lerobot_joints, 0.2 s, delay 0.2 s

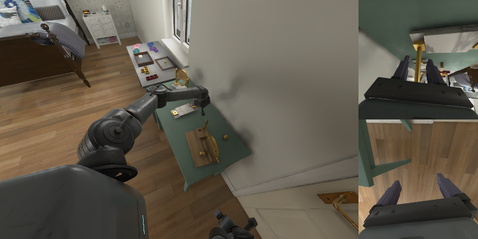R joints 2 5 -41 108 57 -101 144, 371 -51 64, 7 17 -98, 38 -91 -13, 94. L joints 45 58 -55 57 -55 -54 148, 503 701 100, 7 65 -75, -99 16 4, 44. Torso joints 478. Base. Head 74 54. Camera 180 70 822, 16 57 -81, 96 -27 0
{"right_j1.pos": 1.9, "right_j2.pos": 4.8, "right_j3.pos": -41.3, "right_j4.pos": 107.9, "right_j5.pos": 56.7, "right_j6.pos": -101.3, "right_j7.pos": 144.1, "right_grip.pos": 100, "left_j1.pos": 45.2, "left_j2.pos": 58.3, "left_j3.pos": -54.8, "left_j4.pos": 57.0, "left_j5.pos": -54.8, "left_j6.pos": -53.9, "left_j7.pos": 147.9, "left_grip.pos": 47, "t1.pos": 478.4, "forward.pos": 0.0, "left.pos": 0.0, "turn_left.pos": 0.0, "pan.pos": 74.1, "tilt.pos": 53.9}

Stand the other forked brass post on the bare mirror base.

{"right_j1.pos": 1.9, "right_j2.pos": 4.8, "right_j3.pos": -41.3, "right_j4.pos": 107.9, "right_j5.pos": 56.7, "right_j6.pos": -101.2, "right_j7.pos": 144.1, "right_grip.pos": 100, "left_j1.pos": 43.2, "left_j2.pos": 64.7, "left_j3.pos": -54.2, "left_j4.pos": 66.8, "left_j5.pos": -59.1, "left_j6.pos": -39.9, "left_j7.pos": 134.2, "left_grip.pos": 47, "t1.pos": 478.4, "forward.pos": -0.1, "left.pos": -0.1, "turn_left.pos": 0.0, "pan.pos": 74.1, "tilt.pos": 53.8}
